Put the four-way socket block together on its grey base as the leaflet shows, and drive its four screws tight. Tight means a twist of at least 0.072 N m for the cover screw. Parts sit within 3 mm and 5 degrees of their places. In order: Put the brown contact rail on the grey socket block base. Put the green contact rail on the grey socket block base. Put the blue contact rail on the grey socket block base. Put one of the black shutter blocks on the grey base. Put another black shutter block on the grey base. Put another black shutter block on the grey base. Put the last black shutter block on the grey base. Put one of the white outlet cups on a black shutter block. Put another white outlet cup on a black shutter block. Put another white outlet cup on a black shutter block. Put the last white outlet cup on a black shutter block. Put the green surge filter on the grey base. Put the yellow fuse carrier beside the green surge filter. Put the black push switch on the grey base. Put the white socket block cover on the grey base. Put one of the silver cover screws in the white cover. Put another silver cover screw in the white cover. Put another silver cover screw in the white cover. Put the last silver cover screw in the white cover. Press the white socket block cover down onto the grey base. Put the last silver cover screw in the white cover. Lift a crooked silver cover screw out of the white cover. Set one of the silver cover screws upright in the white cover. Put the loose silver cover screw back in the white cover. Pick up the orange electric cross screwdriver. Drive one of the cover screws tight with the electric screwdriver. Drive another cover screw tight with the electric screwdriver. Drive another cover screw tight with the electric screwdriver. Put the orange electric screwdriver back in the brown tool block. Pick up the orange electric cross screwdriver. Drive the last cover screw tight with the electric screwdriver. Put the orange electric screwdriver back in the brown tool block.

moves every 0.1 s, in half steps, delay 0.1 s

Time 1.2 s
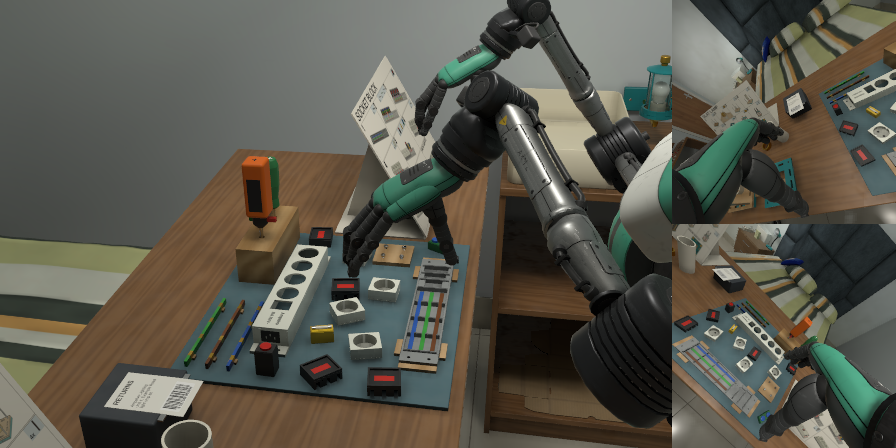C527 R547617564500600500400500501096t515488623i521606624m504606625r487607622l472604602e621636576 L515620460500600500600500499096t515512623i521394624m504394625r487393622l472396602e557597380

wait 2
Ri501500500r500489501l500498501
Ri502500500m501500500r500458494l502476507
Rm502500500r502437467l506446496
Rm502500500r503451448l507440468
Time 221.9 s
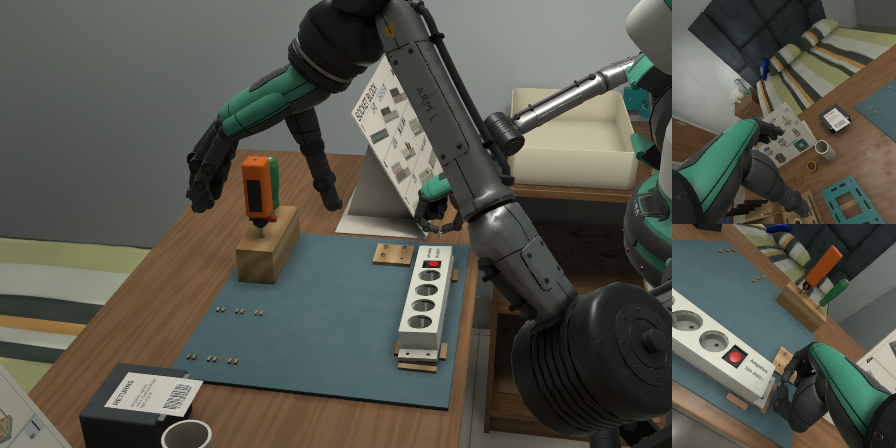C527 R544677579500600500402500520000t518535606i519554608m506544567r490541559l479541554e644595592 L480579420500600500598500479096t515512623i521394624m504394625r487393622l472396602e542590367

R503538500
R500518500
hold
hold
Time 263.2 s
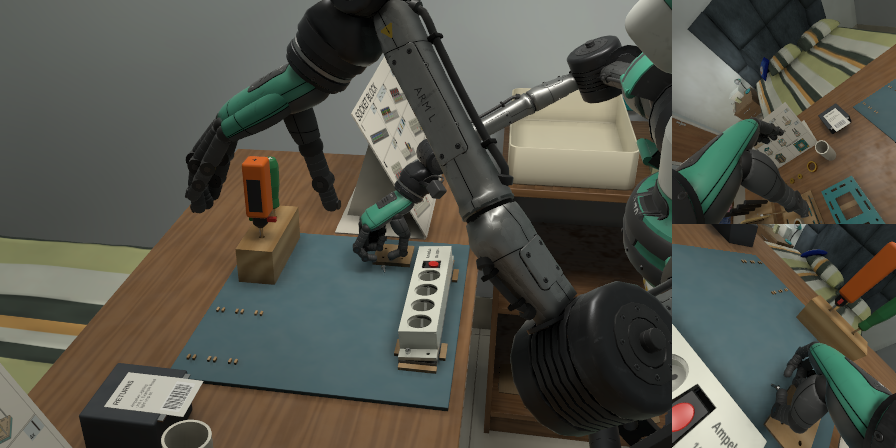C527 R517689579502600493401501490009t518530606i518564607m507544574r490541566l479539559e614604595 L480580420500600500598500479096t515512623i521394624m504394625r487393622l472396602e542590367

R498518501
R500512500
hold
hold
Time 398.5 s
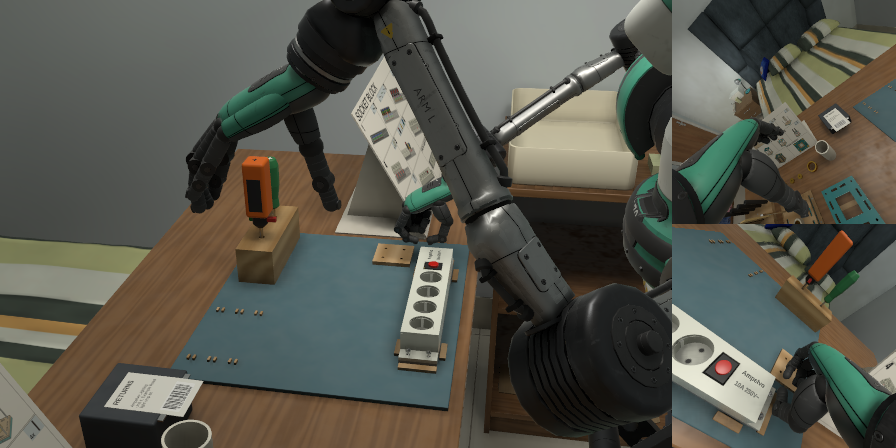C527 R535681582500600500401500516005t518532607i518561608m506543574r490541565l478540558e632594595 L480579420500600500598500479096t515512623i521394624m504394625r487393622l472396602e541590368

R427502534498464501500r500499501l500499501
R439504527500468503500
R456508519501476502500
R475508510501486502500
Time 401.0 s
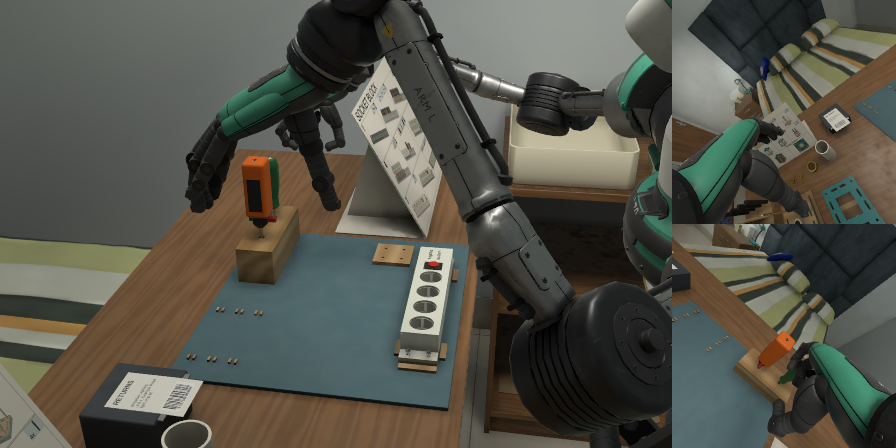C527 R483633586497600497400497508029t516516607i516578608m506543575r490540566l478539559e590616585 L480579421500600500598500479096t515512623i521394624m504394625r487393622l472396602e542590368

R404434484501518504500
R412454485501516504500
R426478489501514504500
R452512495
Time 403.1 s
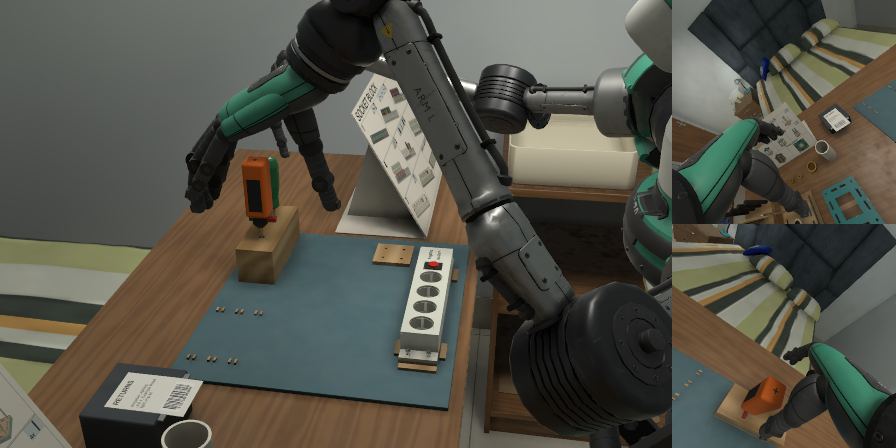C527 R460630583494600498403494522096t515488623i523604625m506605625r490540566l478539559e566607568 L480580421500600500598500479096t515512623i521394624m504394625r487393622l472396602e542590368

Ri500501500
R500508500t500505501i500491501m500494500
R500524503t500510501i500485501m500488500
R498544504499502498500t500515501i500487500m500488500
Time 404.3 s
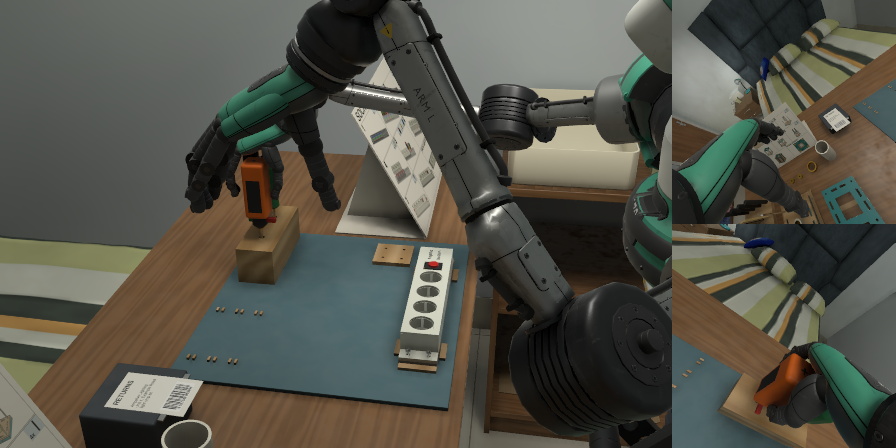C527 R459652584494600497403495523060t515511625i524585625m506587625r490540566l479539559e569615568 L480580421500600500598500479096t515512623i521394624m504394625r487393622l472396602e541590368

hold
R500502500
Rt500499500i500497500m500497500
Ri500495500m500495500
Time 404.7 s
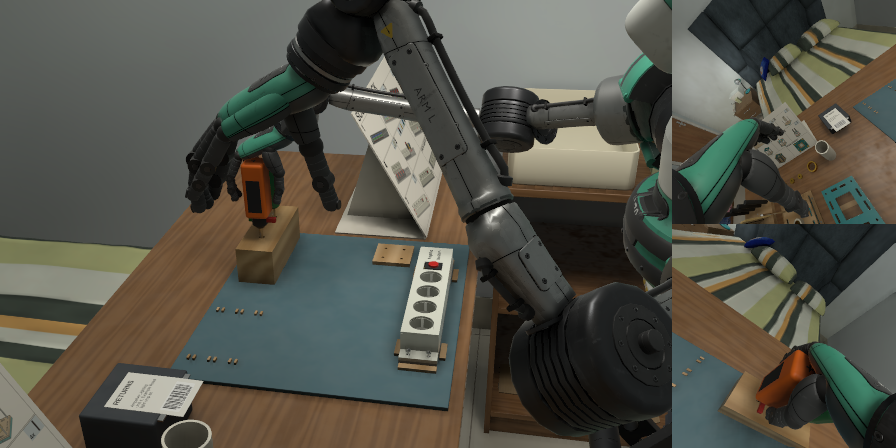C527 R459654584494600497403494523061t515508625i524585625m506585625r490540566l479539560e569616568 L480580420500600500598500478096t515512623i521394624m504394625r487393622l472396602e541590368

Ri500495500m500495500
Ri500495500m500495500
Ri500495500m500495500
Ri500495500m500495500
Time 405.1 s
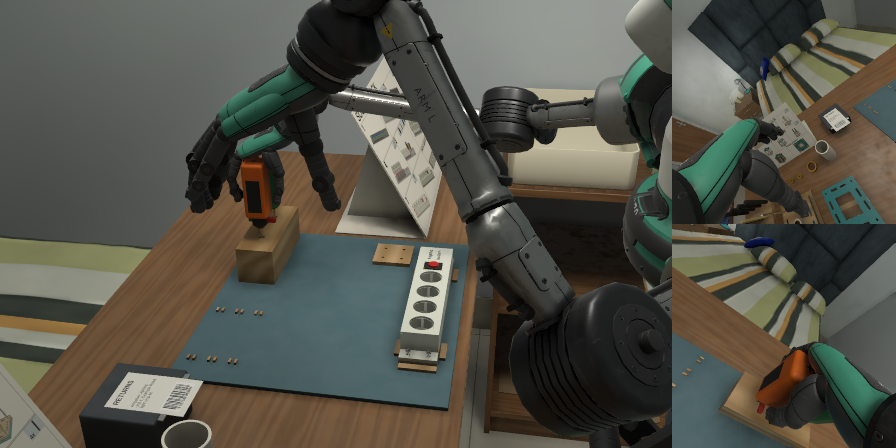C527 R459654584494600497403494523055t515508625i524578625m506578625r490540567l479539560e569616568 L480580420500600500598500479096t515512623i521394624m504394625r487393622l472396602e541590368

Ri500495500m500495500
Ri500495500m500495500
Rt500499500i500495500m500495500
Ri500495500m500495500
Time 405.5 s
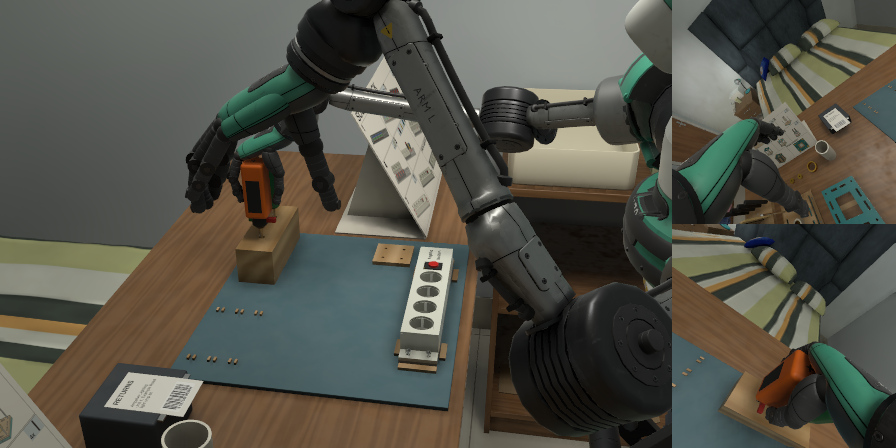C527 R459654584494600497403494523048t515509625i524572625m506572625r490540567l479539560e569616568 L480580420500600500598500479096t515512623i521394624m504394625r487393622l472396602e541590368

Ri500495500m500495500
Rt500507500i500497500m500497499r500500499
Rt501523498i499492498m500492497r500500497l500500498
R502500499t502535493i498485495m500486494l501500497
Rt502531492i497481493m500482492r500500497
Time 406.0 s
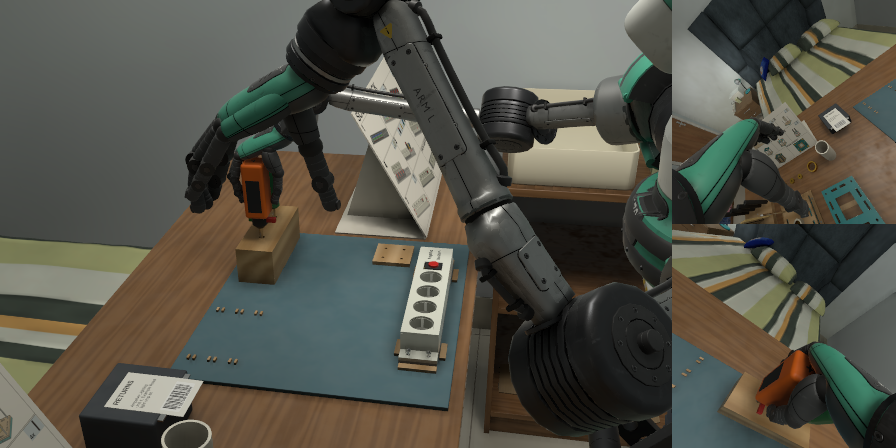C527 R459654584493600497403494523038t515515625i524569626m506569625r490540565l478539559e569616568 L480580420500600500598500479096t515512623i521394624m504394625r487393622l472396602e541590368

Rt503534490i497476492m499477491r500500497l501501497
Rr500500497
Rr500500497l500500498
Rr500500497l500500498
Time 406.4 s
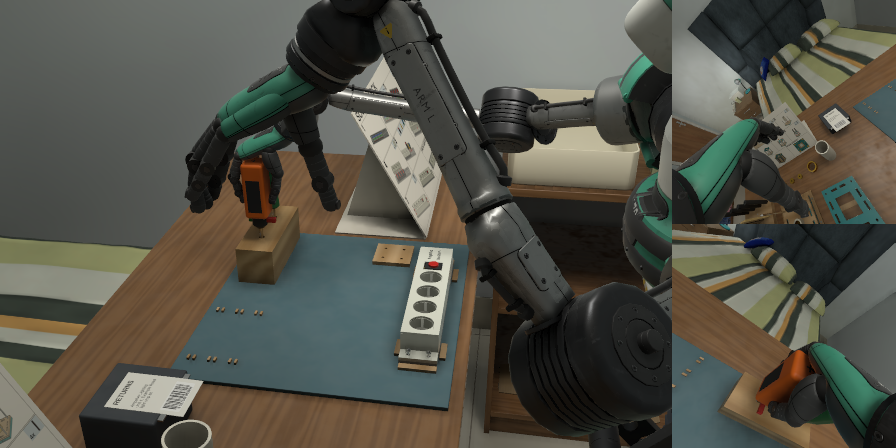C527 R459654584493600497403494523036t515517624i524567625m506567625r490540561l479540555e569616568 L480580421500600500598500479096t515512623i521394624m504394625r487393622l472396602e541590368

hold
R503492500t503535490r500501497l500501498
R503476500
R502454499
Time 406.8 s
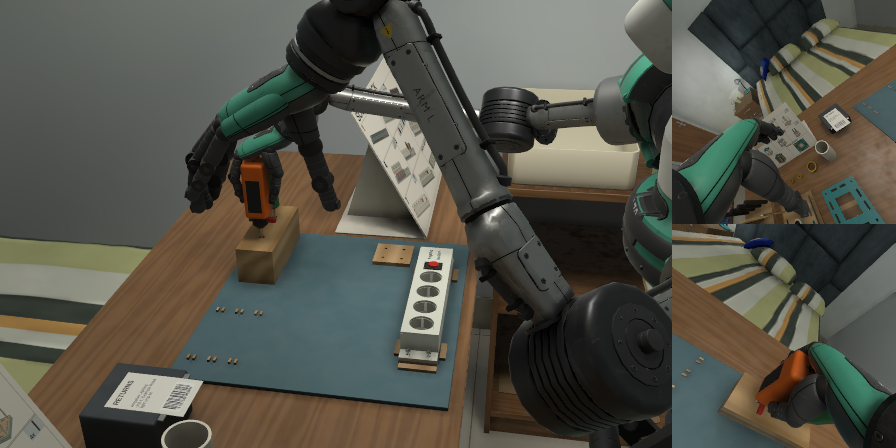C527 R459654584493600497403494523036t515516624i524567626m506567626r490540558l479540553e569616568 L480580421500600500598500479096t515512623i521394624m504394625r487393622l472396602e541590368

R502430499r500501499l500501499
R502420499
R503416500
R512426498500500497500i497478493r499501499
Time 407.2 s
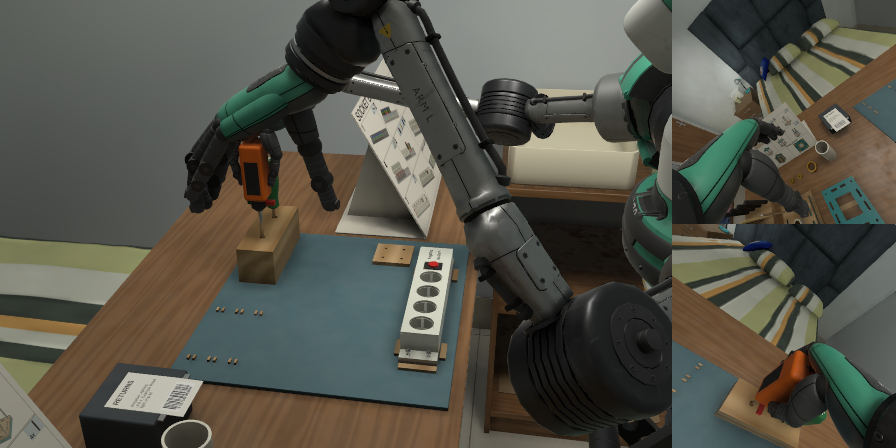C527 R459643584493600497403494523036t515516624i524567626m506567626r490541557l478541552e568612569 L480580421500600500598500479096t515512623i521394624m504394625r487393622l472396602e541590368

R527442498
R556462498499500498500
R588482500
R614496499e602534574
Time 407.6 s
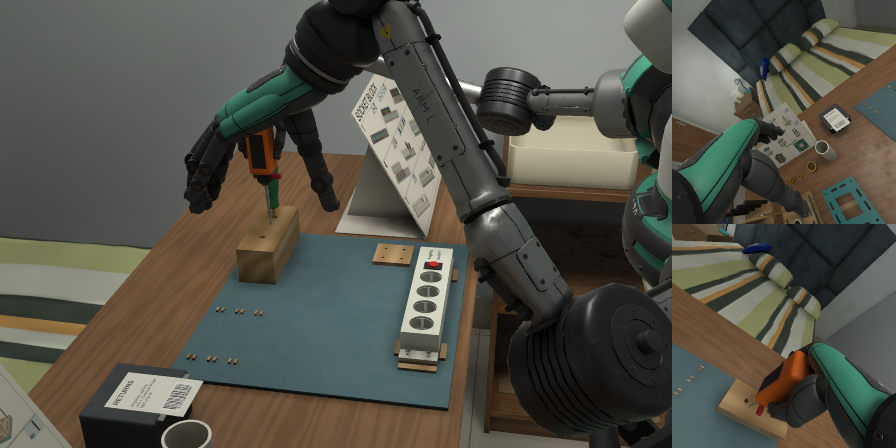C527 R464631583494600497403495523036t515516625i523566626m505566626r490542556l478542551e571610573 L480580420500600500598500478096t515512623i521394624m504394625r487393622l472396602e541590368

R625504498
R628508498
R628512498499498498500
R628512498
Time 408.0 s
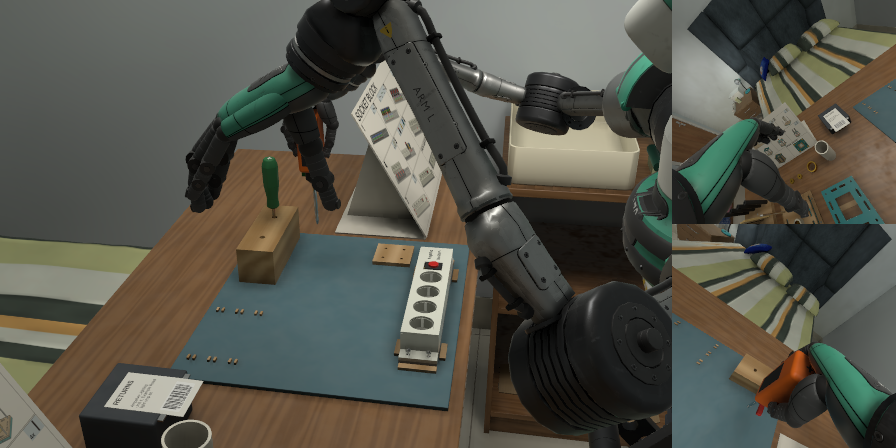C527 R487632583493600497403494523036t515516625i523566626m505566626r490542556l478542551e593616586 L480579421500600500598500478096t515512623i521394624m504394625r487393622l472396602e541590368

R628514498497500500500t502536489i498479492m500480491r500501500l500500499e646442545
R625514498497500500500e651396536
R618514496499498498500
R613514492e624334491
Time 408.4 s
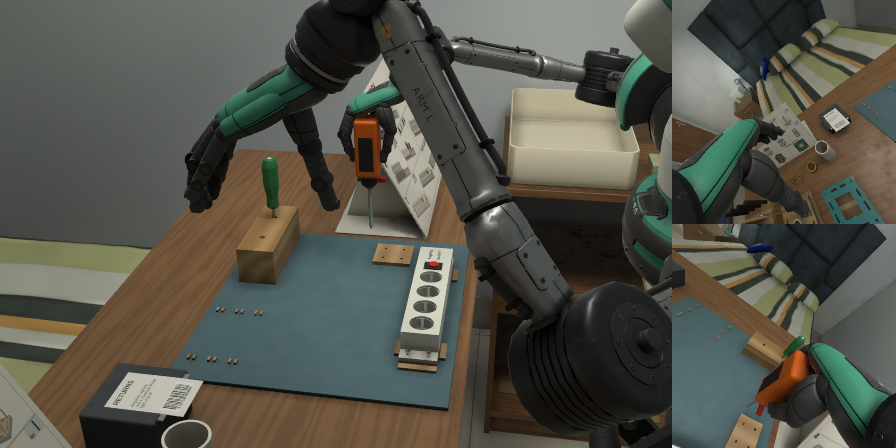C527 R513635582492600497403493523036t515515624i524566626m506566626r490543556l478542551e622605595 L480579421500600500598500478096t515512623i521394624m504394625r487393622l472396602e541590368

R614518494e613336464
R614524497e602364447
R601532497497500500500
R577536499
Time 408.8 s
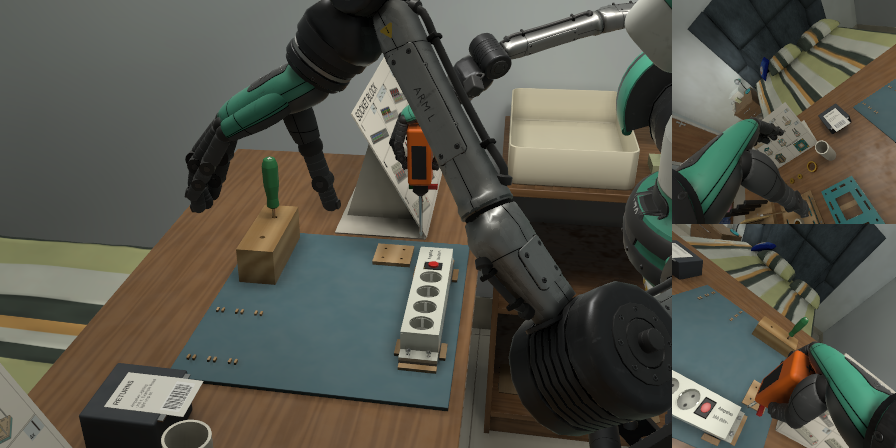C527 R535639580493600497403494522036t515515624i524566626m507566626r490543556l478542551e644574589 L480580420500600500598500479096t515512623i521394624m504394625r487393622l472396602e542590368

R541538500
R514534501
R500520500
hold
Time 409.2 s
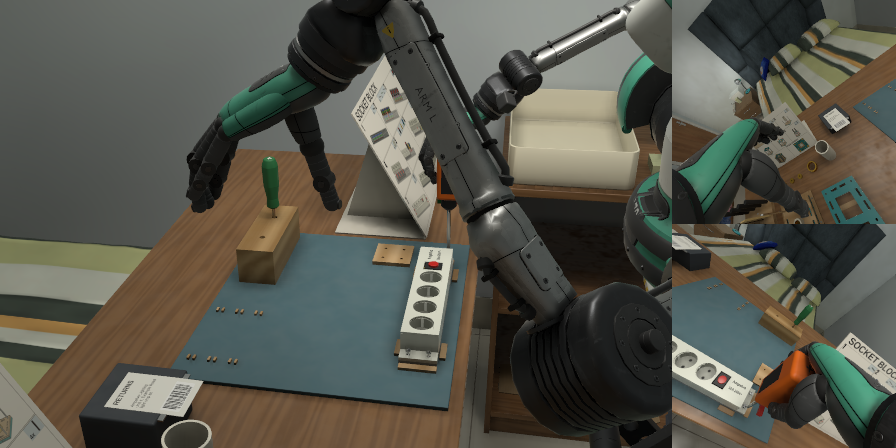C527 R546647580493600496403494522036t515515624i524566626m507566626r490543556l478542551e650567584 L480579420500600500598500479096t515512623i521394624m504394625r487393622l472396602e541590368

hold
hold
hold
R497502497
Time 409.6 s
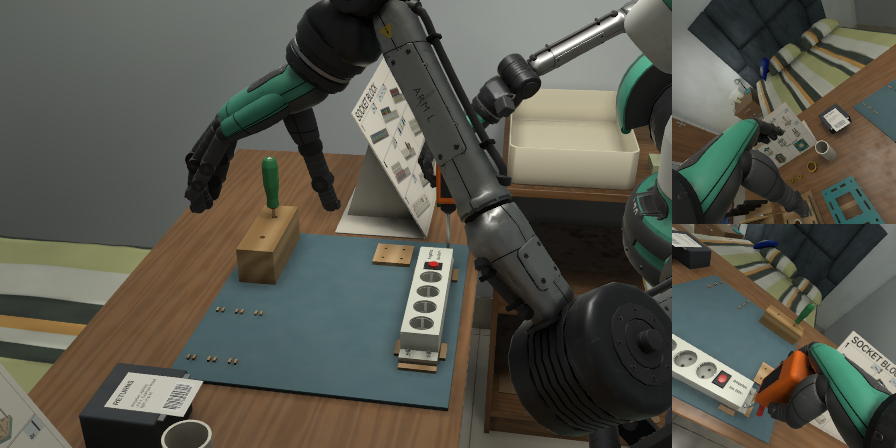C527 R545648580493600496403494522036t515515624i524566626m507566626r490543556l478542551e650568585 L480580421500600500598500478096t515512623i521394624m504394625r487393622l472396602e541590368

R492506494
R493508495
R497508497501500502500
hold
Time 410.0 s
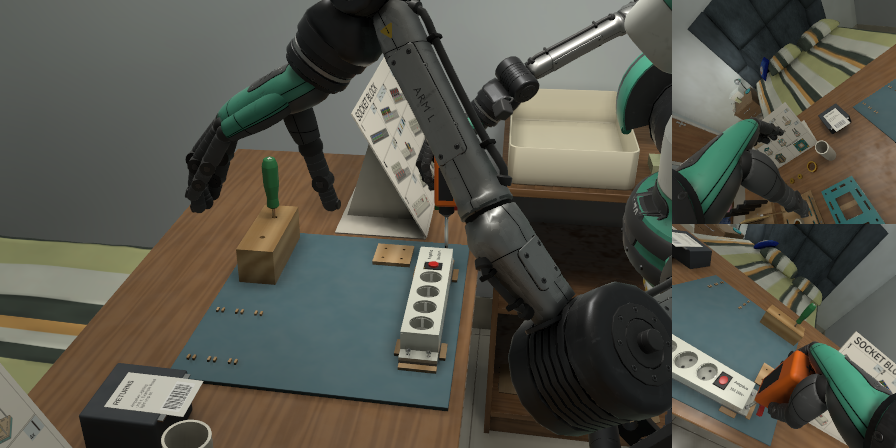C527 R544649579493600496403494522036t515515624i524566626m507566626r490543556l478542551e649569586 L480580421500600500598500478096t515512623i521394624m504394625r487393622l472396602e541590368

R502500499
Rt504537489
hold
hold
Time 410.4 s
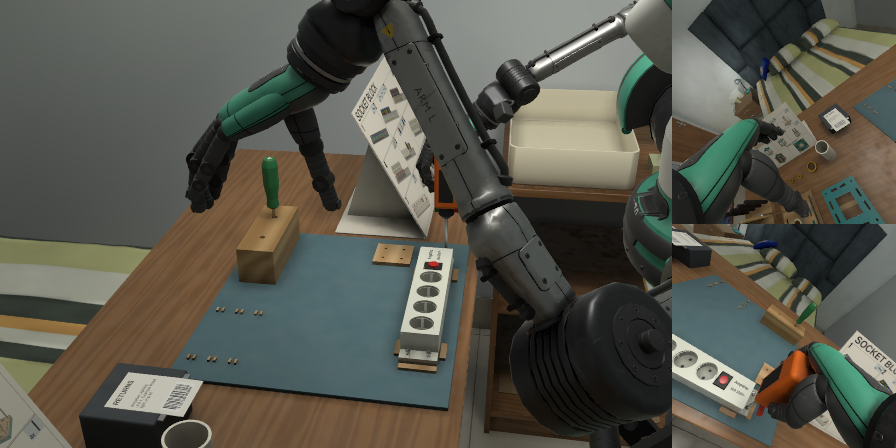C527 R544650579492600497403493522036t515515624i524566626m507566626r490543556l478542551e649570586 L480579420500600500598500479096t515512623i521394624m504394625r487393622l472396602e541590368

hold
R500506500
R500514500
R500516500
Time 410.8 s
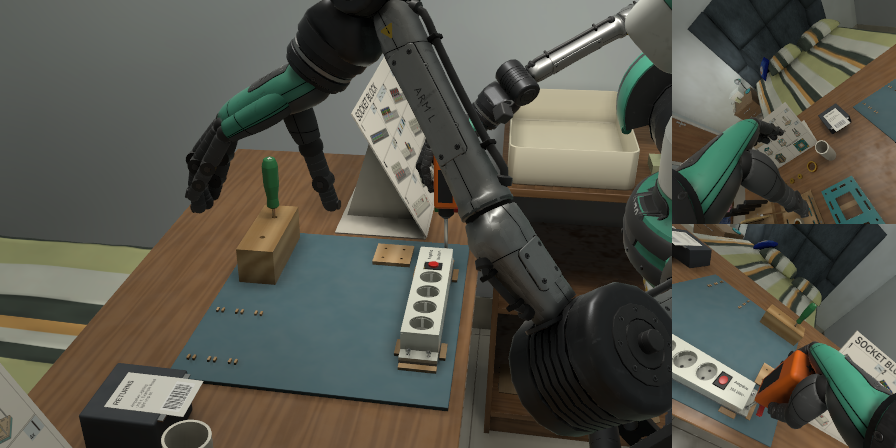C527 R544650579492600497403493522036t515515624i524566626m507566626r490543556l478542551e649570586 L480579420500600500598500479096t515512623i521394624m504394625r487393622l472396602e541590368

hold
hold
hold
hold
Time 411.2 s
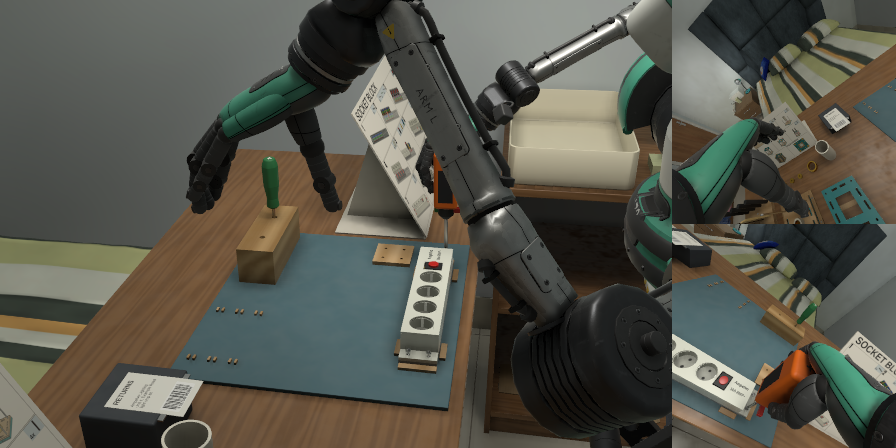C527 R544650579492600497403493522035t515515624i524566626m507566626r490543556l478542551e648570586 L480580420500600500598500478096t515512623i521394624m504394625r487393622l472396602e541590368

hold
hold
R501514502
hold
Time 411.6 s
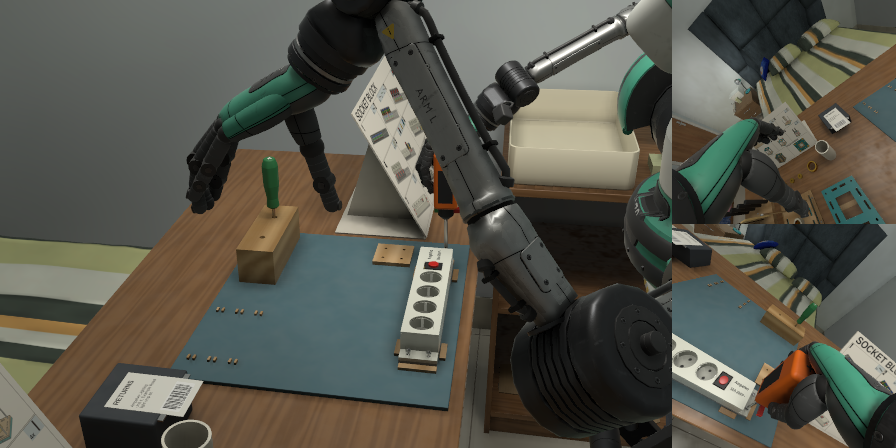C527 R544650579492600497403493522035t515515624i524566626m507566626r490543556l478542551e648570586 L480580420500600500598500479096t515512623i521394624m504394625r487393622l472396602e541590368

R501514502t505537490
hold
R501514502
hold
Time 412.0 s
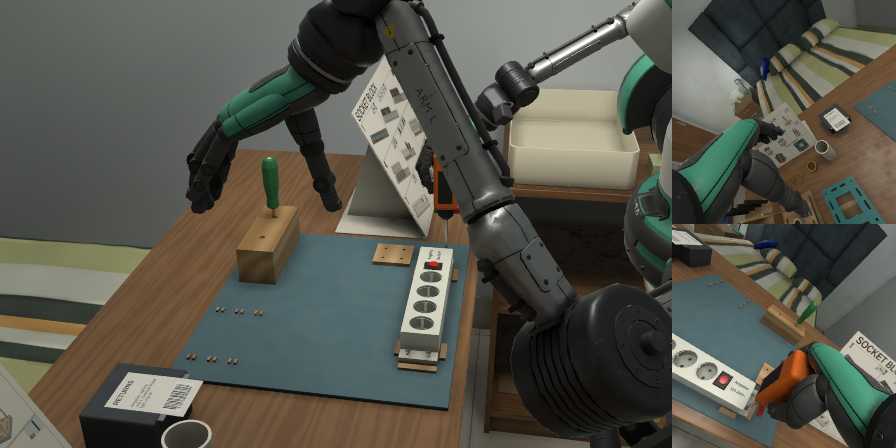C527 R544650579492600497403493522035t515515624i524566626m507566626r490543556l478542551e648570586 L480580420500600500598500479096t515512623i521394624m504394625r487393622l472396602e541590368

hold
R501514502
hold
hold
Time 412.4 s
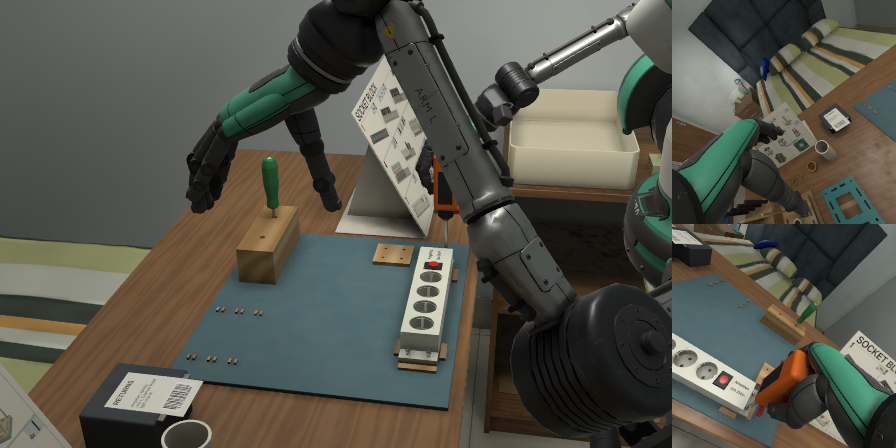C527 R544651579492600497403493522036t516515624i524566626m507566626r490543556l478542551e648570586 L480580420500600500598500479096t515512623i521394624m504394625r487393622l472396602e541590368

R501514502
hold
hold
hold
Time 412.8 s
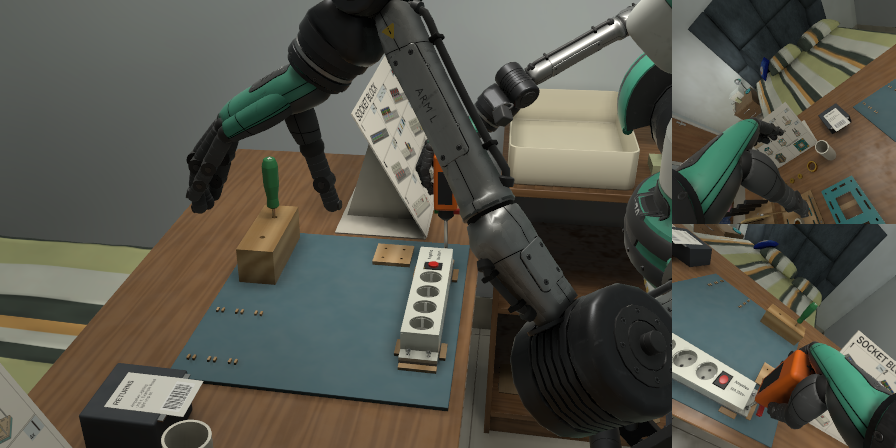C527 R544651579492600497403493522036t516515624i524566626m507566626r490543556l478542551e648570586 L480579420500600500598500478096t515512623i521394624m504394625r487393622l472396602e541590368

hold
hold
hold
hold
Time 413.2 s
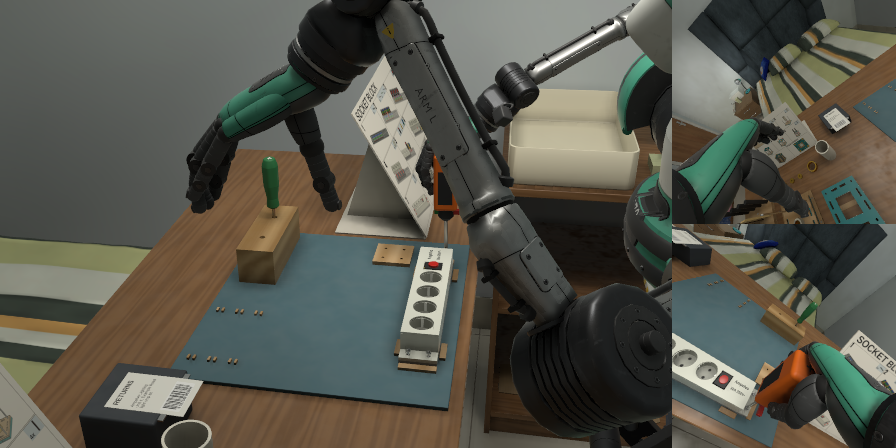C527 R544651579492600497403493522036t516515624i524566626m507566626r490543556l478542551e648570587 L480579420500600500598500479096t515512623i521394624m504394625r487393622l472396602e541590368

R503510500
hold
R500508500
R500508500
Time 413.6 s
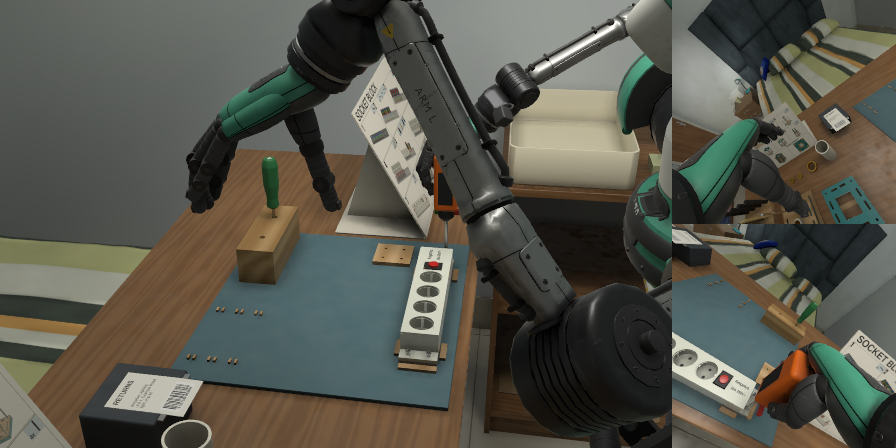C527 R544651579492600497403493522036t516515624i524566626m507566626r490543556l478542551e648570586 L480580420500600500598500479096t515512623i521394624m504394625r487393622l472396602e541590368

hold
hold
Rm498479490
hold
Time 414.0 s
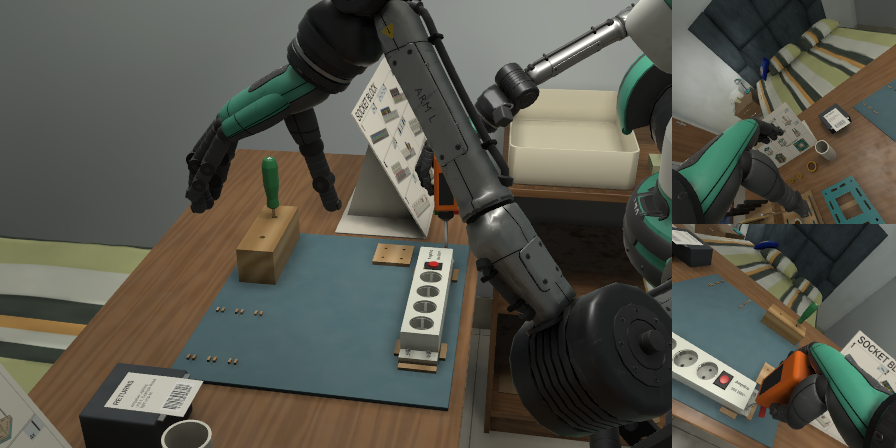C527 R544651579492600497403493521035t510516624i524565625m507567626r490543556l478542551e648570587 L480579420500600500598500479096t515512623i521394624m504394625r487393622l472396602e541590368

Rt513536490i497481493m498477489
hold
Rt516536490
hold
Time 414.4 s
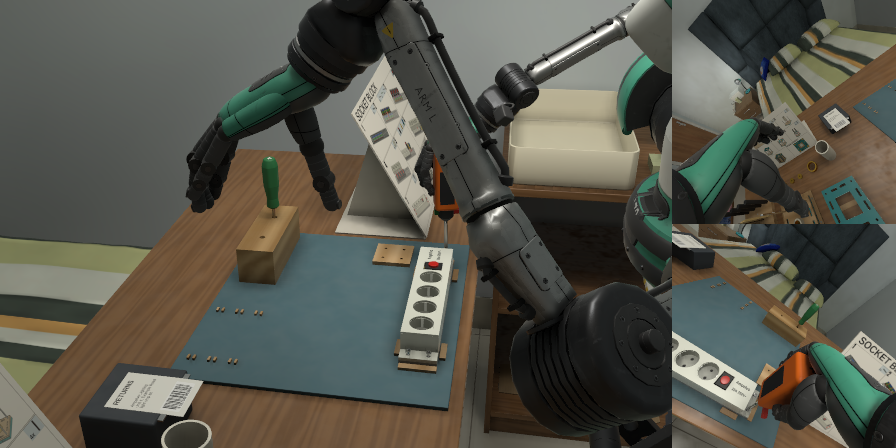C527 R544651578492600496402493520035t508516623i525564625m505568626r489543556l478542551e648570586 L480579420500600500598500479096t515512623i521394624m504394625r487393622l472396602e541590368

hold
Rt517537490
hold
R503504503
R503500503t518537490i496481493
R503498503
Rt519537489
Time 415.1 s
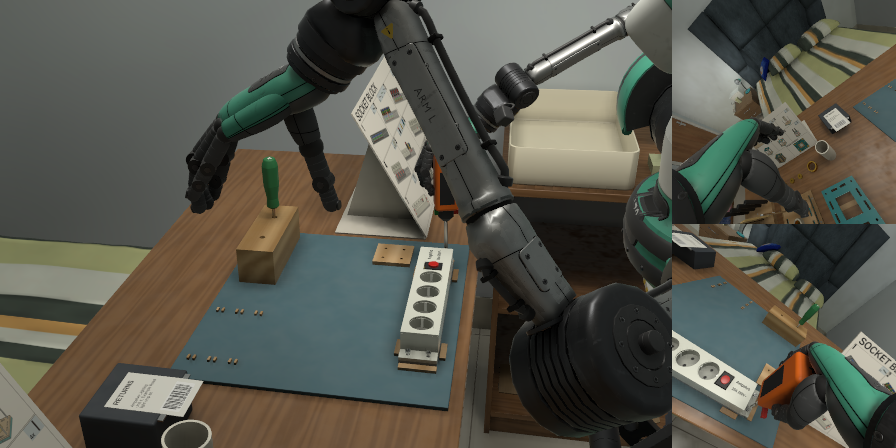C527 R544651578492600496402493520035t509516624i524565625m504568626r490543556l478542551e648570586 L480580420500600500598500479096t515512623i521394624m504394625r487393622l472396602e541590368

hold
hold
R501498502500496500500
R501498502500488500500
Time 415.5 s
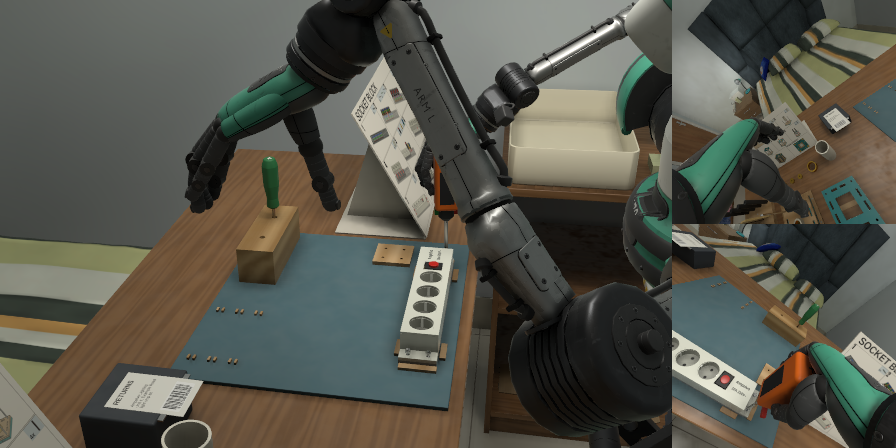C527 R544651578492600496402493520036t510516624i523565625m504568626r490543556l478542551e648570586 L480580420500600500598500479096t515512623i521394624m504394625r487393622l472396602e541590368

R500498500500484500500t519537489i498479492
R500498500499482498500
R500498497499482498500
R499498496500482500500
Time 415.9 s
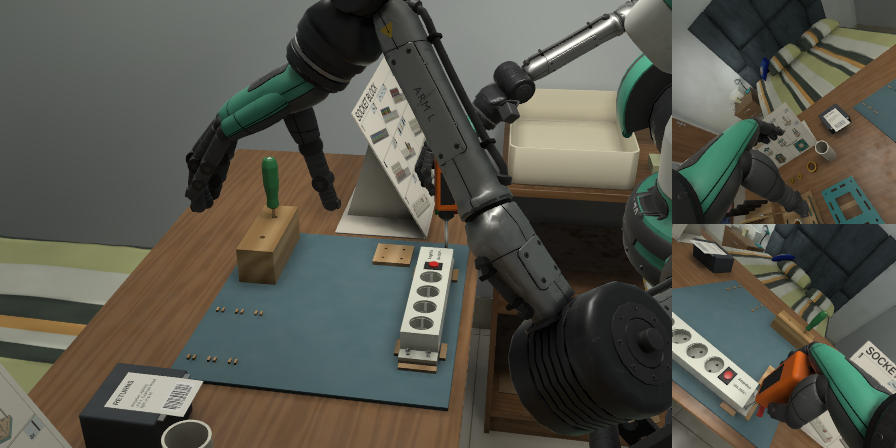C527 R544651579493600495400493506036t516515624i524565626m503566626r490543556l478542551e648568586 L480579421500600500598500478096t515512623i521394624m504394625r487393622l472396602e541590368

R499498496500482500500t511538489m502480490
R501498494497482500500
R501496494497488500500
R500496497t504538489
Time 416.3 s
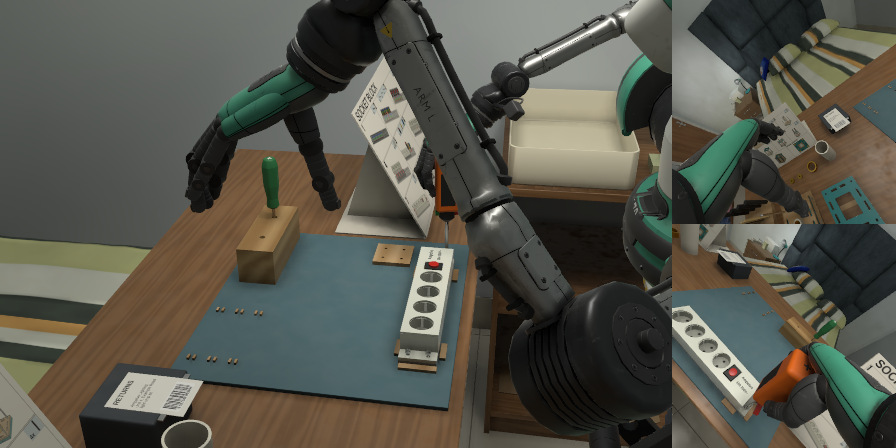C527 R544651578494600495401493492035t522514624i524566626m507564625r490543556l478542551e648570587 L480580421500600500598500478096t515512623i521394624m504394625r487393622l472396602e541590368

R500492497499498498500
R500490497t502538489
R500490497
Rt500538490
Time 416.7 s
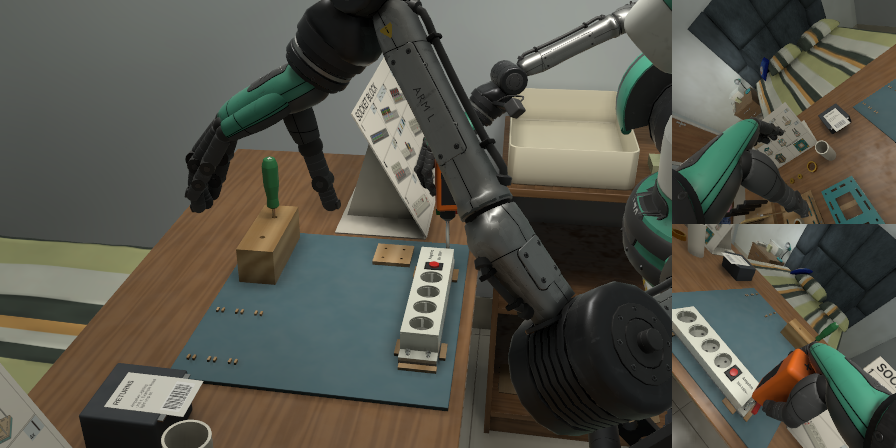C527 R544650578494600495401494490035t523514624i524566626m507563625r490543556l478542551e648571587 L480579421500600500598500479096t515512623i521394624m504394625r487393622l472396602e541590368

hold
Rt498538490
hold
R498494501498502501500
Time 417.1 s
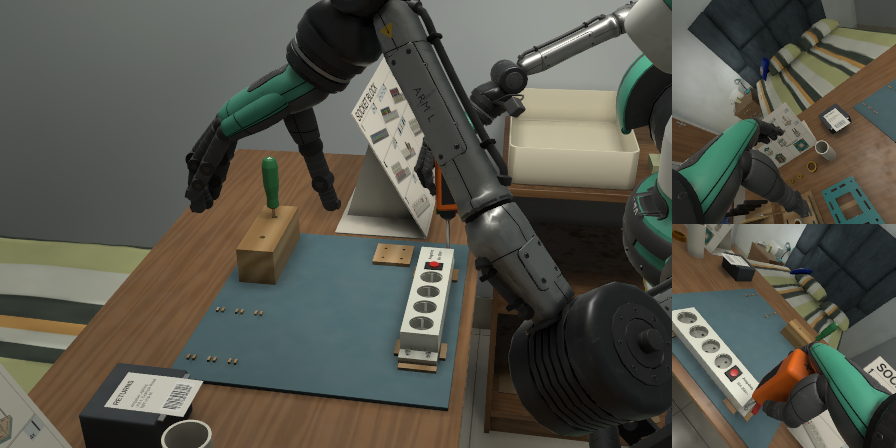C527 R544650578494600495401494491035t522514624i524566626m507564625r490543556l478542551e648571587 L480580421500600500598500479096t515512623i521394624m504394625r487393622l472396602e541590368

R494488502498508501500t498538490
R489486506500518500500
R485490507501526502500
R481492508500530503500
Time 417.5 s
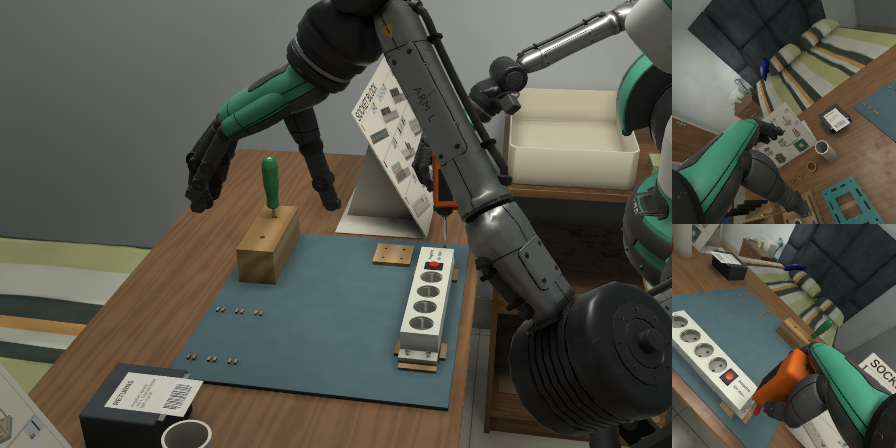C527 R543648579494600495400493499035t520514624i524566626m507564625r490543556l478542551e648570587 L480579421500600500598500479096t515512623i521394624m504394625r487393622l472396602e541590368

R479494507500530503500t498538489i496479492
R481496505500528503500
R484498506500524503500
R490498503498518501500
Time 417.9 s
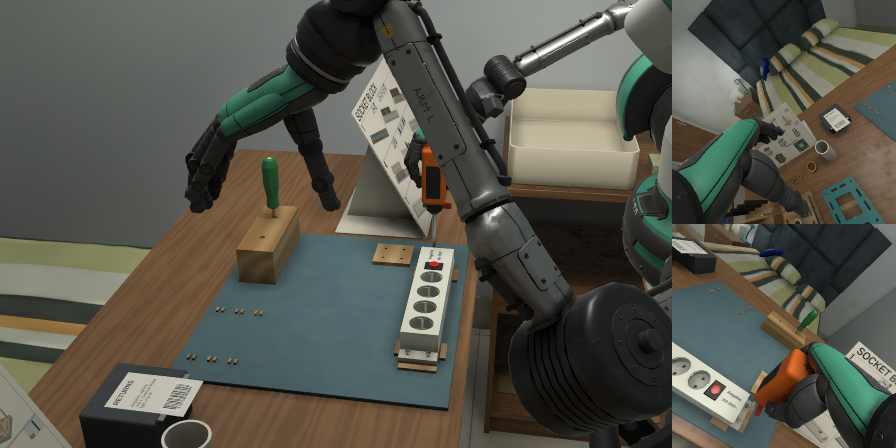C527 R539648580491599496402492518035t519514624i523566626m507564625r490543556l478542551e645569587 L480580421500600500598500479096t515512623i521394624m504394625r487393622l472396602e541590368

R495498504
hold
Rt498538489
hold
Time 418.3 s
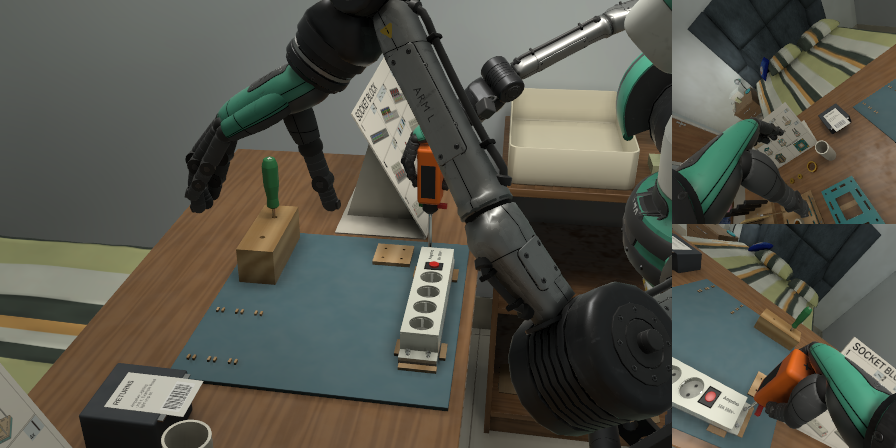C527 R537648581490599496403491524035t518514624i523566626m507564625r490543556l478542551e644571588 L480580421500600500598500479096t515512623i521394624m504394625r487393622l472396602e541590368

R500498497
R501500494
R499502493
R501506494
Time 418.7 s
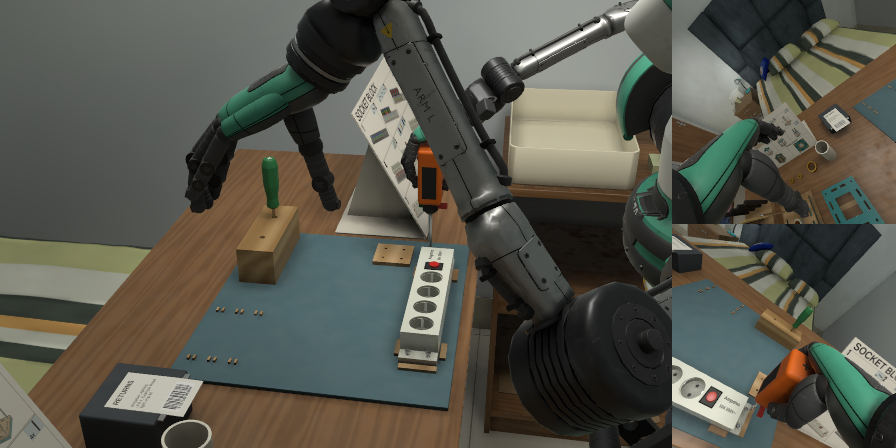C527 R537648580490599496403491524036t516515624i523566626m507565625r490543556l478542551e644571588 L480580421500600500598500479096t515512623i521394624m504394625r487393622l472396602e541590368

R500506497
R502504499
hold
hold
hold
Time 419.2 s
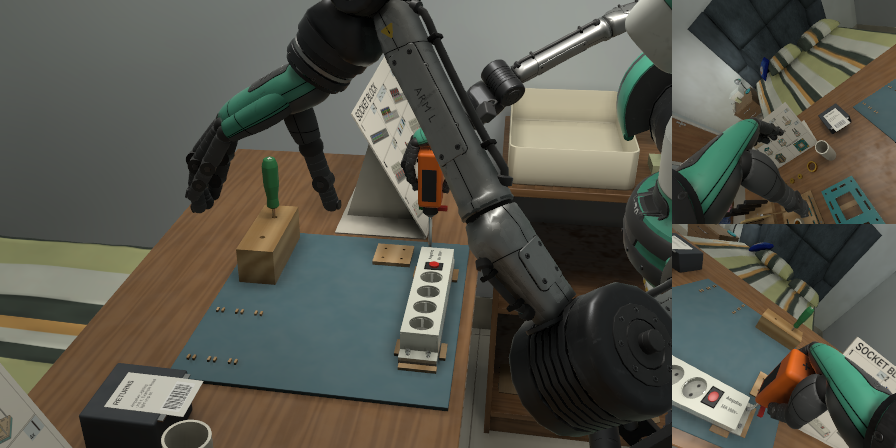C527 R537649580490599496403491524036t515515624i523566626m507565625r490543556l478542551e644572589 L480580420500600500598500478096t515512623i521394624m504394625r487393622l472396602e541590368

R500498500
R500494500
R499494496
R499496493501500502500
